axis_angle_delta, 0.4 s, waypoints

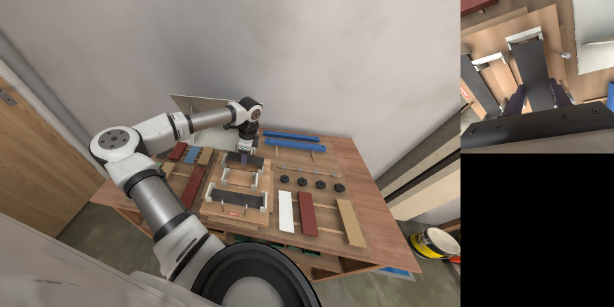R 683 107 109, -1 -1 -100, 100 8 -1, 49. Base. Camera 246 26 590, 66 22 -72, 32 -95 0

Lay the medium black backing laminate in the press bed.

position: 0.2 0.7 -0.7; rotation: 0.12 -0.05 0.99 2.3; gripper: 4.6
base: 0.0 0.0 0.0
